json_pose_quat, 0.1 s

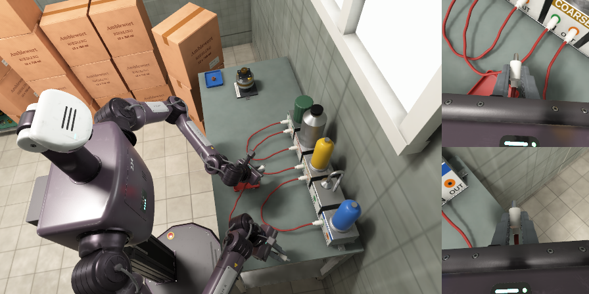R 512 -179 127, 55 -40 -73, -58 -81 0, 16. L 511 172 128, 56 39 -73, 57 -82 0, 16. Base. Camera 410 -377 1198, -4 54 -84, 98 -13 -13
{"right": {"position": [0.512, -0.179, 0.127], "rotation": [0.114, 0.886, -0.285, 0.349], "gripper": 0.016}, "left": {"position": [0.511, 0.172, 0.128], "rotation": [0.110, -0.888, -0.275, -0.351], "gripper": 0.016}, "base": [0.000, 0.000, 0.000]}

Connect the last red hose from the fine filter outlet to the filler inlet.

{"right": {"position": [0.512, -0.175, 0.128], "rotation": [0.115, 0.885, -0.285, 0.349], "gripper": 0.000}, "left": {"position": [0.511, 0.176, 0.128], "rotation": [0.108, -0.889, -0.276, -0.350], "gripper": 0.000}, "base": [0.000, 0.001, 0.000]}
